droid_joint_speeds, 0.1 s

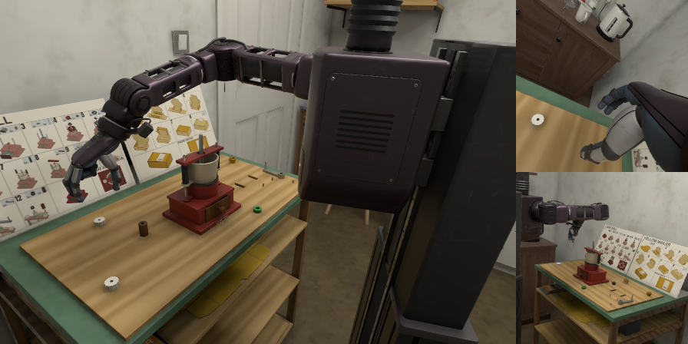R joints 94 29 -105 97 79 -41 23, 526 18 202, -1 1 -100, 62 78 0, 56, tips 12 5 105, 20 74 106, 5 74 105, -8 34 55, -18 33 50. Torso joints 716. Base. Camera 103 488 523, 17 -88 -43, -98 -22 5

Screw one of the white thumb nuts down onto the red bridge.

[-0.24, -0.15, 0.02, -0.19, 0.36, 0.13, -0.99, 0.30, 0.000, 0.000, 0.000, 0.000, 0.000, 0.000, 0.000, 0.000, 0.000, 0.000, 0.000, 0.000, 0.000, 0.000, 0.000, 0.000, 0.000, 0.000, 0.00]
